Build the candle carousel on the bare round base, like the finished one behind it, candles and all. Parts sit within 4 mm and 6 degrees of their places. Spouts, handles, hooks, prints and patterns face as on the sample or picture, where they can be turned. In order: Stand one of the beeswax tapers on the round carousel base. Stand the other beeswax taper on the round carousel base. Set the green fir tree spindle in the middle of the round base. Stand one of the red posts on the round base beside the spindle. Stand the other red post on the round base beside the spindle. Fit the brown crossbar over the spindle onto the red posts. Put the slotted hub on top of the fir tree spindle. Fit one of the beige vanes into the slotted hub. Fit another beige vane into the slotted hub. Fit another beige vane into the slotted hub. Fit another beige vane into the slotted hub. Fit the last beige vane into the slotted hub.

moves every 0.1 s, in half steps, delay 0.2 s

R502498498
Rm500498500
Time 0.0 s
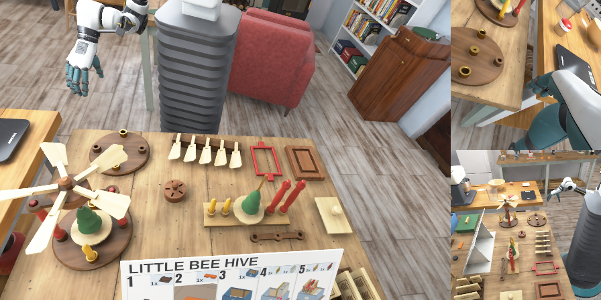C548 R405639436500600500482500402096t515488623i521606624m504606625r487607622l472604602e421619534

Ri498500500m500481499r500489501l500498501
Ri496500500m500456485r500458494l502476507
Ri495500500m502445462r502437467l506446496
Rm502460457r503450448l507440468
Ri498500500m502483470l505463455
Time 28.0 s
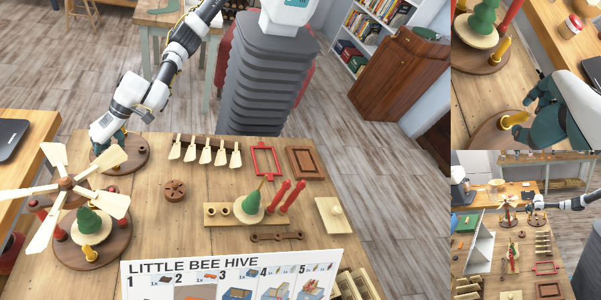C548 R437655374499600500428500430019t515523624i515571625m506543572r490540562l478539556e482602468

R508440504496494496500r500500502
R526440503492488492500r500500502
R554452501490484488500l500500501
R582464496490480486500
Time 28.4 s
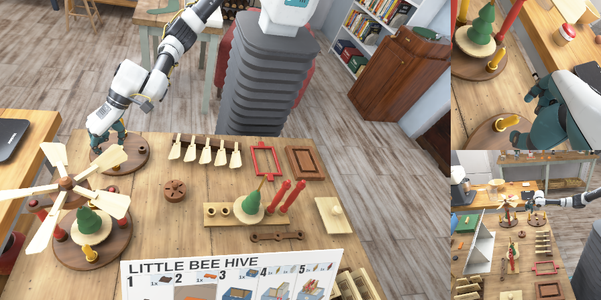C548 R437647374501600499429500429032t515515624i515579625m506543574r490540565l479539559e477599470

R606476490490478484500
R620484482488478484500
R625490473490478484500
R627492465490478484500
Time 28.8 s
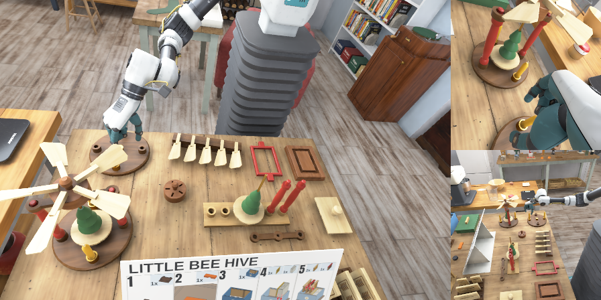C548 R455639372512599491440500420032t515514624i515579625m506543574r490540566l479539560e473599477

R627494459490478484500
R625498459492480486500
R623502457492480484500
R625504457492480484500
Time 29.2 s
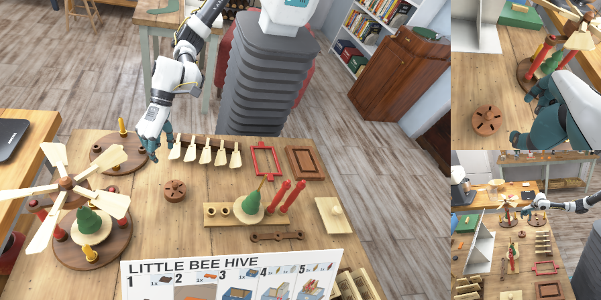C548 R481638365523596487453500412032t515514624i515579625m506543574r490540566l479539560e484606474

R625504455494480484500
R623504455494482484500
R623504455494482484500
R623504455494482484500
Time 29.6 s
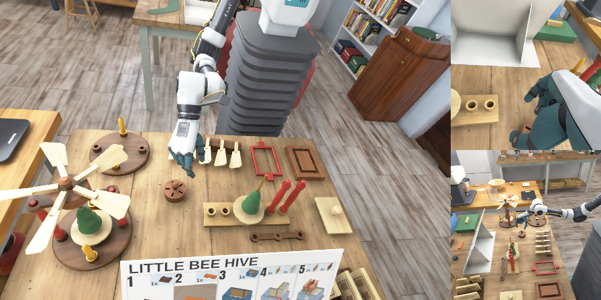C548 R503640358534593487464500407032t515514624i515579625m506543574r490540566l479539560e501612466

R615502458496484484500
R603502462498486484500
R581502470498488488500
R558498479498492492500
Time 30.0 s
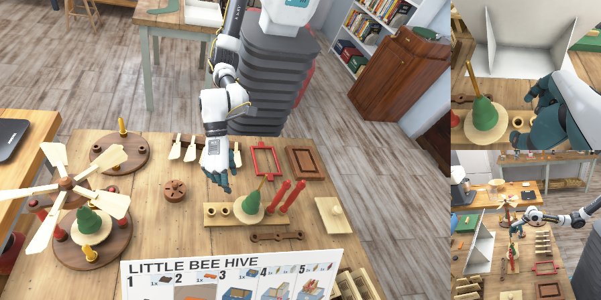C548 R530641348547588489477500403032t515514624i515579625m506543574r490540566l479539560e518612458

R532496489498496496500
R514496498498498498500
hold
hold
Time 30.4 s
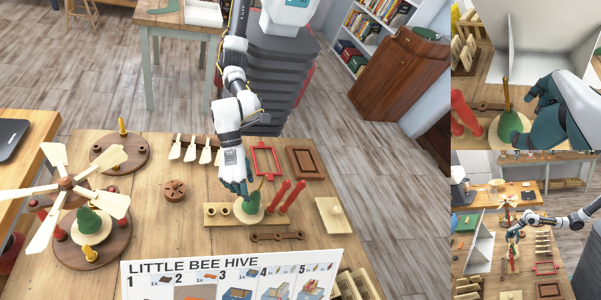C548 R541641344552585491482500402032t515514624i515579625m506543574r490540566l479539560e525610453

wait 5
R500496502
hold
hold
hold
R510510502t500505500i500495500
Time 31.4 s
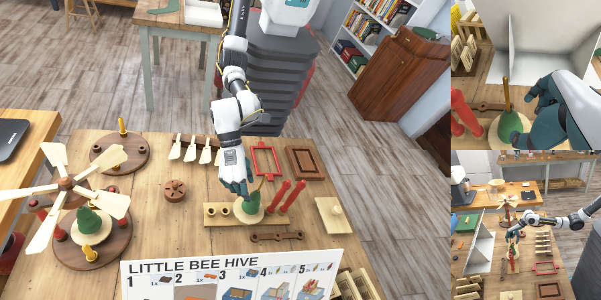C548 R541641344552585491482500402032t515514624i515579625m506543574r490540566l479539560e525610453

R518524500
R526534499t500505500i500495500
R526532497t500504500i500496500
R522526500t500503500i500496500
R512516500t500503500i500496500
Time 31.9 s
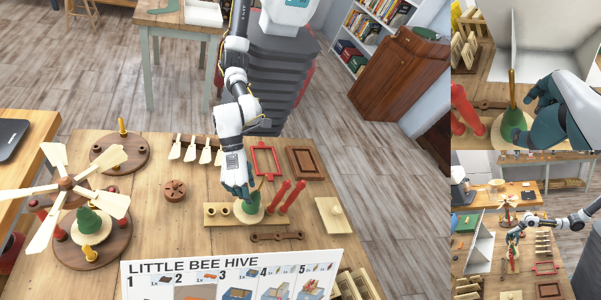C548 R543646344552585491482500402025t515519624i515575625m506543574r490540566l479539560e527610453

R506506502t500503500i500496500
R504500502t500504500i500496500
Rt500504500i500496500
Rt500504500i500496500
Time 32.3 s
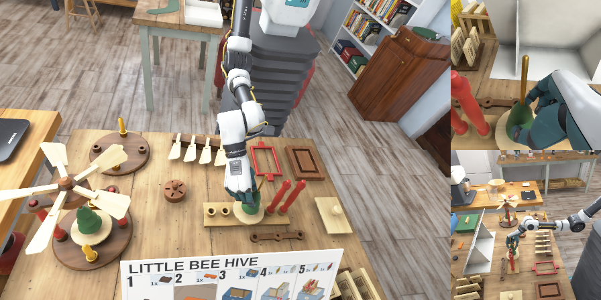C548 R546650343552585491482500402019t515523624i515570625m506543574r490540566l479539560e529609452

Rt500504500i500496500
Rt500504500i500496500
Rt500501500i500499500
R502494502t501505499i501495499m500500499r500500499l500500499
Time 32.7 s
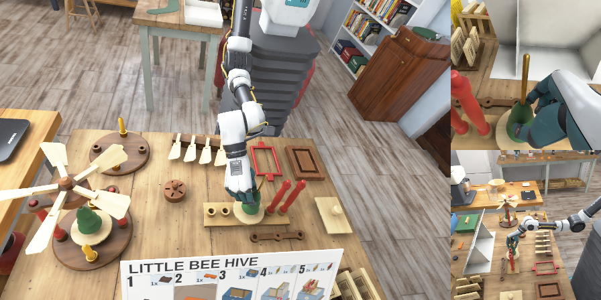C548 R546650343552585491482500402013t515527624i515566626m506543574r490540566l479539560e530609452

R500486502i501494498m500500497r500500497l501500497
R500478502t501507498i501492498
R500468502m500500497r500500497l501500497
R502464502m500500497r500500497l500500498
R502472502t501508498i501492498m500500497l500500498
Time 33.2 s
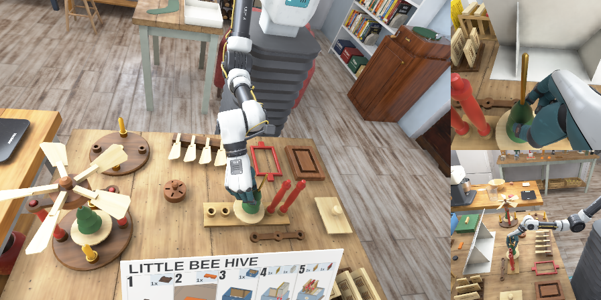C548 R546649343552585491482500402011t515528624i516564625m506543571r490540563l479539557e530609452

Rt501509498i501491498m500500497r500500497l500501498
Rt501510498i501490498m500500497l501501498
Rt501511497i501489497m500500497r500501497l500501498
Rm500500497l500501498
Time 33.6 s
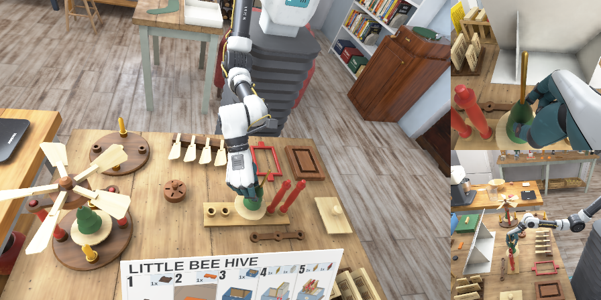C548 R546644343552585491482500402011t515528624i516564625m506544568r490540561l479539555e530609452

R496494506500504500500t501513497i502487496
R488492512500510498500t501514497m500501498r499501498l500501499
R473488525500520496500l500501499
R455482535502530494500m500501499r500501499
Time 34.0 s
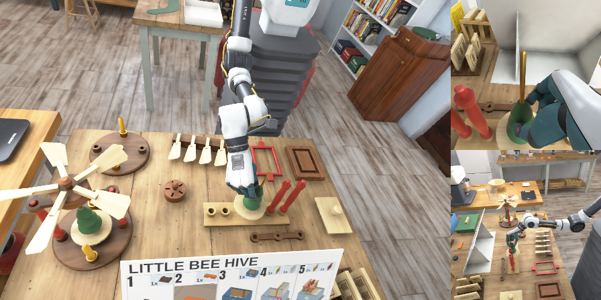C548 R546644343552585491482500402010t515528624i515564625m506544564r490541558l479541552e529610452

R437480547502542494500r500502499
R423480558502550494500
R417480564502556494500
R413480564500558494500
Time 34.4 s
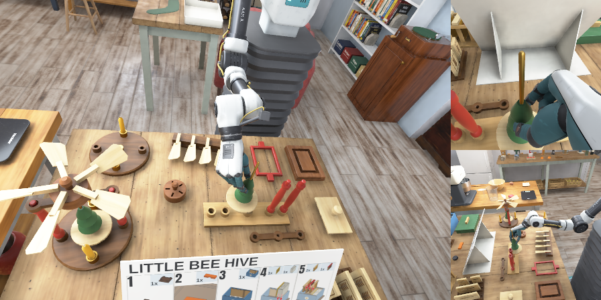C548 R537642349552583481463502407010t515529624i515564625m506545563r490542556l478542551e526614461

R411482564500558496500
R409486566498558498500
R403488568498560500500
R399490570500560502500
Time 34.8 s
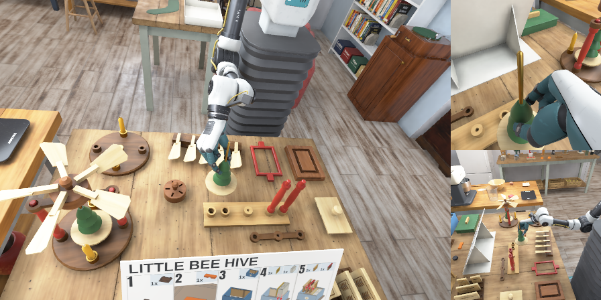C548 R519638360544581462430505429010t515529624i515564625m506545563r490543556l478542551e520620475

R393492570500562502500
R393494568500562504500
R389496564500562504500
R387496560502562504500
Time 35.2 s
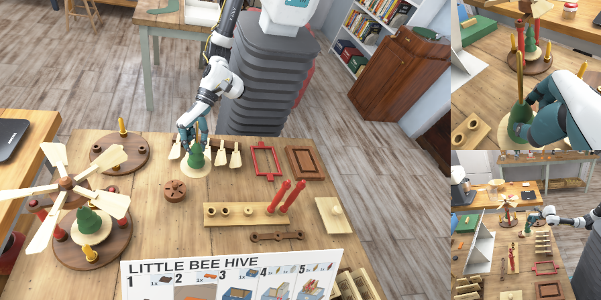C548 R498637373525581446407504463010t515529624i515564625m506545563r490543556l478542551e511621486

R385498556504562504500
R385500550504560504500
R381506544506560506500
R379512537506562506500
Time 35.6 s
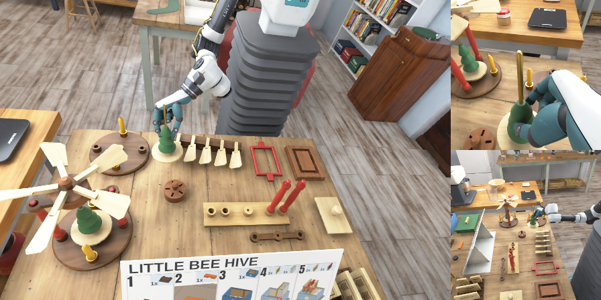C548 R474636385499581441400502505010t515529624i515564625m506545563r490543556l478542551e499618490

R385518528506560504500
R400520518504554502500
R422518512504544502500
R446514505504530500500
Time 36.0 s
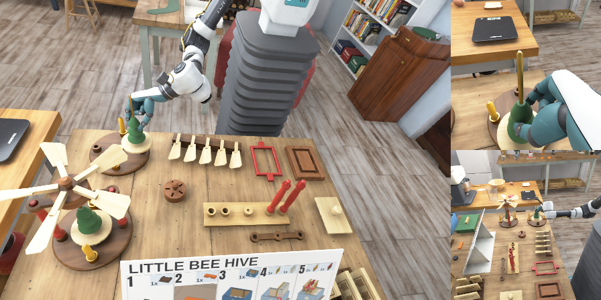C548 R449639393474582449410499544010t515529624i515564625m506545563r490543556l478542551e489612485

R470506503502518500500
R488500502
hold
hold
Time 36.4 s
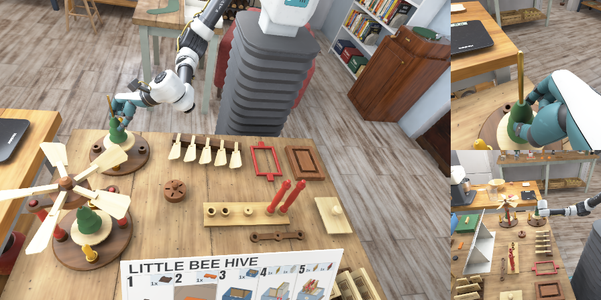C548 R437643394464583458422498563010t515529624i515564625m506545563r490543556l478542551e488610477

Rt503514496
R502498500
R502502500498500502500
R502506500
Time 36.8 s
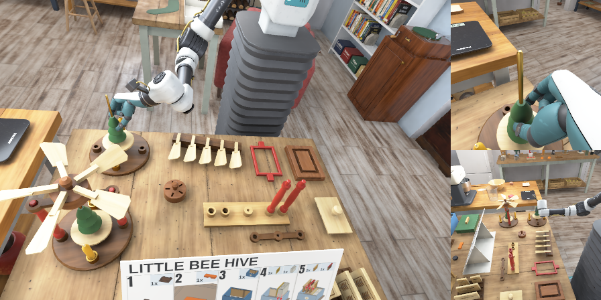C548 R436643394463583459423498564010t516529624i515564625m506545563r490543556l478542551e488610476

R502508502496500502500
R502508502
R502508502
R502508502
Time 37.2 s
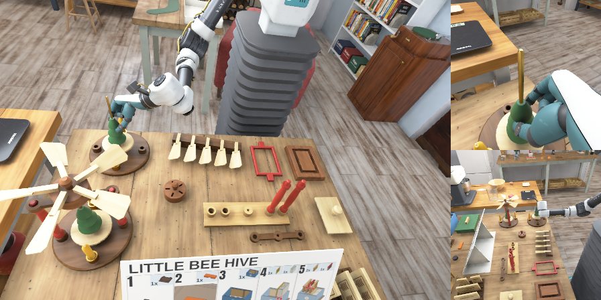C548 R436645394462582457423498564010t516529624i515564625m506545563r490543556l478542551e488610477

R504508502
R504508502
R502508500t501513496
R502508500
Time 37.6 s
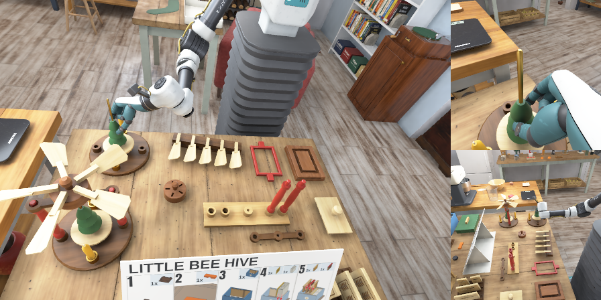C548 R436647394462582457423498564010t516529624i515564625m506545563r490543556l478542551e489611477

R502508500
R502506502
R502502500
R502500502
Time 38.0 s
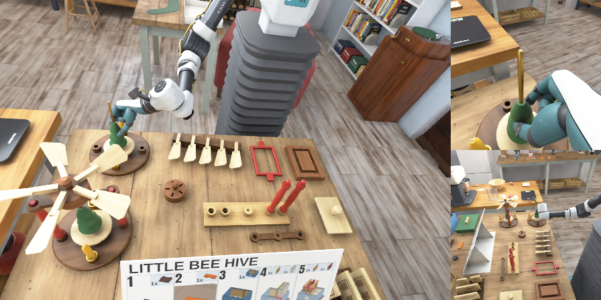C548 R436650394462582457424498564010t516529624i515564625m506545563r490543556l478542551e490611477

hold
hold
R502496500
hold
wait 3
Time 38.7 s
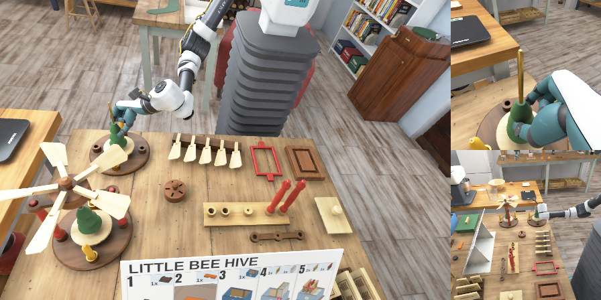C548 R436650394462582457423498564010t516529624i516564625m506545563r490543556l478542551e490611477

hold
Rt500510497i501490497
Rt500503499i500497499
Rt500499500i500501500
Rt500497500i500503500
Rt500495500i500505500
Rt500489500i500512500m500499505r500498504l501498502
Rt500492500i500509500m500499506r500499503l501497503
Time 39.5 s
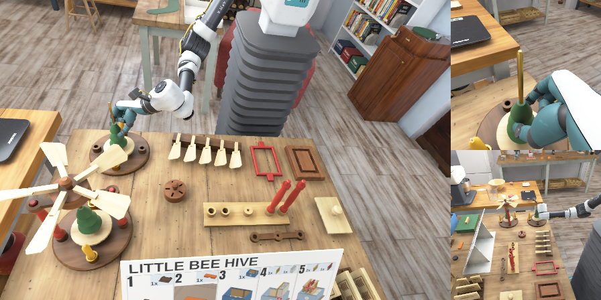C548 R436650394462582457423498564013t515527624i515565625m506545563r490543556l478542551e490611477

R500494502m500500506r500498507l500499504
R502494502t500501500i500499500m500500506r500499504l500499503
R504488504m500500505
R510482508r500500502l500500502
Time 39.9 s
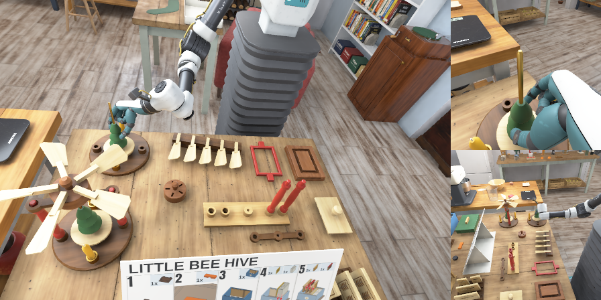C548 R436650394462582457423498564027t515518624i515576625m506544569r490542560l479539554e490611477

R514472514m500500502l500500502
R518466518r500500502
R526456519502492498500r500500502l501500502
R538454517504482496500
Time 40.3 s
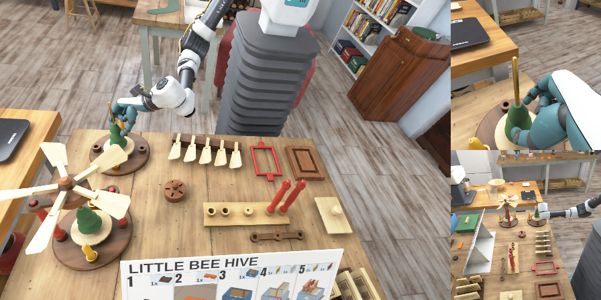C548 R437647396462582457423498564025t515519624i515574625m506544574r490541564l478539557e489611479

R558450511506468496500r500499501l501500502
R578450500508456494500l500500501
R600452488512442494500
R615454474514430494500
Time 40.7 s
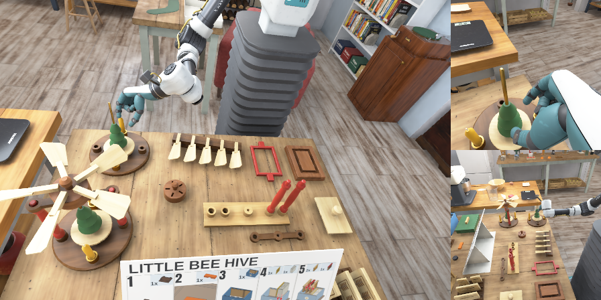C548 R445639399469584455416498555025t515519624i515574625m506544574r490541566l479539559e486611486

R625458461514424496500
R627460453514420496500
R627466447514418498500
R627468443514418500500
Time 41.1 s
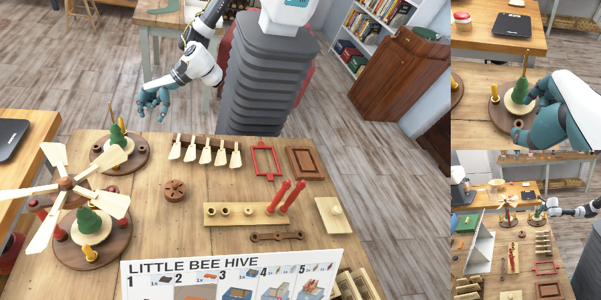C548 R468630395493588454401499513025t515519624i515574625m506544574r490540566l479539560e490614490

R627470437512418502500
R629470435512416504500
R629472433512416504500
R629472433512418506500
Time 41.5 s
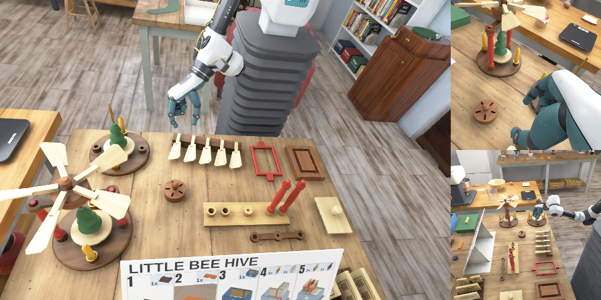C548 R490625386514592464407501464025t515519624i515574625m506544574r490540566l479539560e505619482

R627474433510418508500
R627474433508418510500
R625476435506420510500
R619478440504422510500
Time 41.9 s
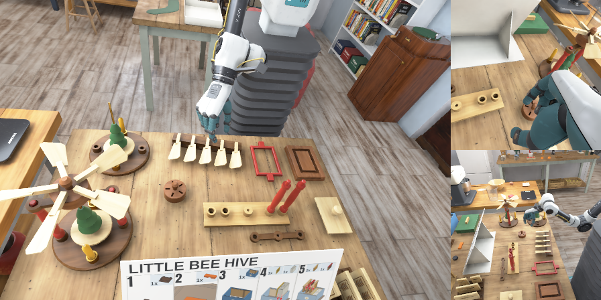C548 R520619372527595486446503416025t515519624i515574625m506544574r490540566l479539560e523617466

R611484444502424512500
R605488448500426512500
R599494454496426514500
R595496456494424514500
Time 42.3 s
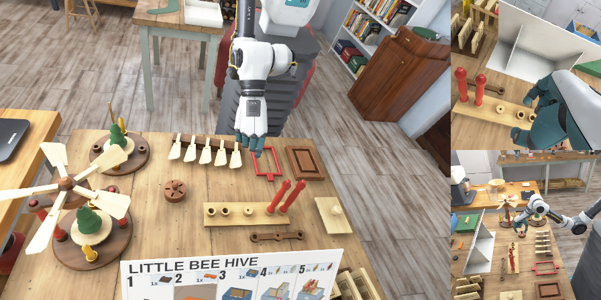C548 R544615360522597504498504400025t515519624i515574625m506544574r490540566l479539560e537608450

R593504462490420514500
R589512466488418512500
R575522474486422510500
R560526481486430506500
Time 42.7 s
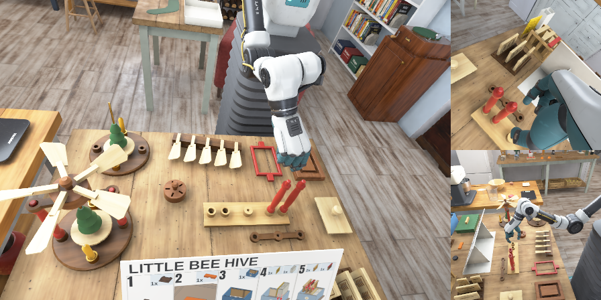C548 R563615351509599509549504413025t515519624i515574625m506544574r490540566l479539560e546596440

R538528489488448504500
R522524496490464502500
R512514500494482500500
hold
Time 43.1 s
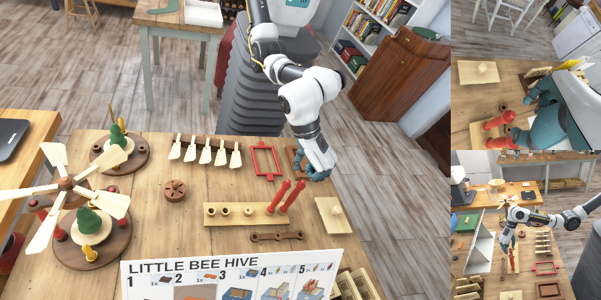C548 R575620346500600503584501445025t515519624i515574625m506544574r490540566l479539560e549587433

hold
R500496502500500500500
hold
hold
R502508504t500504500i500496500
